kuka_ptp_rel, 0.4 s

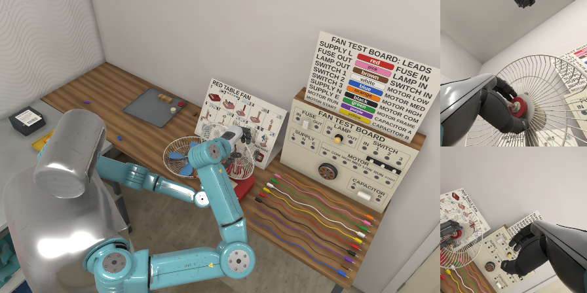R joints 88 27 -46 113 41 -90 32, 548 -87 470, 53 1 -85, 76 45 47, 34, tips 15 23 125, 21 71 125, 4 71 126. L joints 48 -3 -63 57 -88 -89 127, 633 82 266, 96 29 1, 12 -37 -92, 54, tips 15 -12 124, 21 -82 126, 4 -81 125. Torso joints 349. Base. Camera 32 -704 1281, 40 58 -71, 83 -56 2

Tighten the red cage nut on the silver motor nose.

R: GRIP(34.0)
L: PTP_REL {A1 0.05, A2 -0.09, A3 -0.09, A4 -0.21, A5 -0.06, A6 -0.10, A7 0.43}
L: GRIP(43.9)
L: SET_thumb({thumb_x -0.1, thumb_y -6.0, thumb_z 0.0})
L: SET_index({index_x 0.0, index_y 5.3, index_z 0.0})
L: SET_middle({middle_x 0.0, middle_y 5.0, middle_z 0.0})
